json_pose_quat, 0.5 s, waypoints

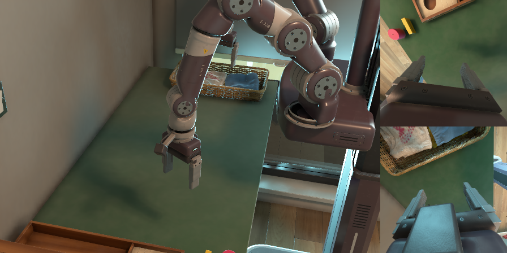R 397 -377 990, 4 -3 -100, -98 18 -5, 94. L 369 346 972, 0 0 -100, 86 -51 0, 86. Base. Camera 127 1312 1744, 19 -83 -53, -97 -24 2
{"right": {"position": [0.397, -0.377, 0.990], "rotation": [0.008, -0.638, 0.769, -0.026], "gripper": 0.094}, "left": {"position": [0.369, 0.346, 0.972], "rotation": [0.000, -0.867, -0.497, 0.000], "gripper": 0.086}, "base": [0.000, 0.000, 0.000]}

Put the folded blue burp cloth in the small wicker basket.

{"right": {"position": [0.376, -0.308, 0.999], "rotation": [0.004, -0.672, 0.740, -0.009]}, "left": {"position": [0.369, 0.346, 0.973], "rotation": [-0.001, -0.868, -0.497, -0.001], "gripper": 0.092}}
